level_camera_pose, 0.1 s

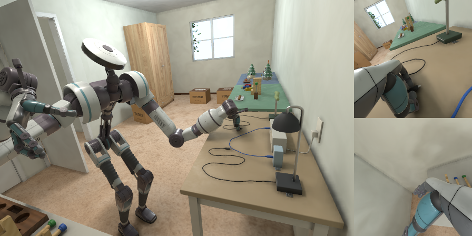R -377 181 491, 87 48 -10, -32 42 -85, 119, tips 21 -14 152, 30 130 154, 6 130 155. L 389 611 1255, 17 98 -4, -24 0 -97, 4, tips 25 -39 133, 27 -73 135, 9 -54 93. Base. Camera 609, -4 35 94, 99 11 0
R406545373587548490468542415119t500500500i500500500m500500500 L597653564517598496476500403004t500500500i500500500m500500500 B500500500

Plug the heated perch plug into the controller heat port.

L597653564517599496476500403000t500497501i501504501
